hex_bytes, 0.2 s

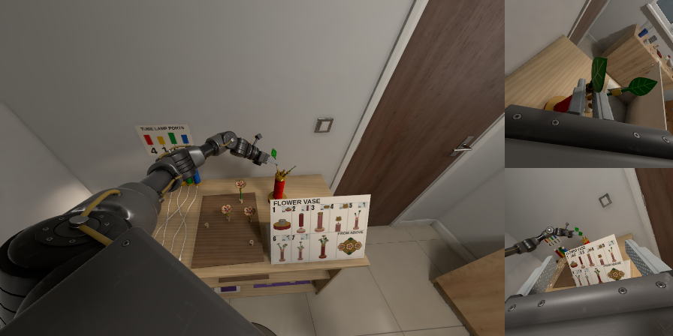R 602 357 64, -43 7 90, 86 33 38, 110. L 118 539 660, 86 50 12, 35 -39 -85, 12. Base. Head 33 41. Camera 810, 0 66 75, 100 0 0

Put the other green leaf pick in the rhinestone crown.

8008008008008008000007D6802823800800800FFF800800800800800
